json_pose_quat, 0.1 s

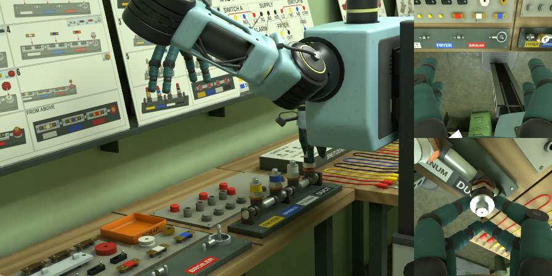R 347 -338 104, -10 -9 -99, 68 -73 0, 23, tips 18 -20 131, 19 19 131, -19 6 127, -19 -7 127. L 358 201 389, 0 0 -100, 0 -100 0, 112, tips 19 66 131, 19 -66 131, -19 -66 131, -19 66 131. Base. Camera -544 1279 597, 60 -77 -23, -79 -60 -5
{"right": {"position": [0.347, -0.338, 0.104], "rotation": [0.025, 0.929, 0.363, -0.064], "gripper": 0.023, "thumb": [0.018, -0.020, 0.131], "index": [0.019, 0.019, 0.131], "middle": [-0.019, 0.006, 0.127], "ring": [-0.019, -0.007, 0.127]}, "left": {"position": [0.358, 0.201, 0.389], "rotation": [0.000, -1.000, -0.001, 0.001], "gripper": 0.112, "thumb": [0.019, 0.066, 0.131], "index": [0.019, -0.066, 0.131], "middle": [-0.019, -0.066, 0.131], "ring": [-0.019, 0.066, 0.131]}, "base": [0.000, 0.000, 0.000]}

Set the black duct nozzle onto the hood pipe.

{"right": {"position": [0.344, -0.329, 0.103], "rotation": [0.005, 0.995, 0.071, -0.069], "gripper": 0.008, "thumb": [0.019, -0.008, 0.127], "index": [0.018, 0.002, 0.125], "middle": [-0.019, 0.004, 0.125], "ring": [-0.019, -0.005, 0.126]}, "left": {"position": [0.359, 0.202, 0.388]}, "base": [0.000, 0.000, 0.001]}
